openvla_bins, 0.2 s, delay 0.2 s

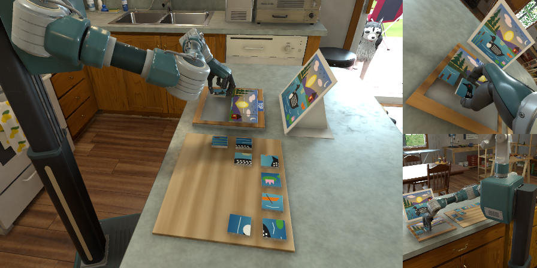R 76 -170 1075, 2 82 57, 99 7 -13, 45, tips 15 13 124, 24 74 125, 6 74 126, -10 42 57, -22 41 52. Base. Camera 1472, -2 -81 -58

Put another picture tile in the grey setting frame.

128 128 128 128 128 128 82 128 128 128 128 128 128 128 128 128 128 128 128 128 128 128 128 128 128
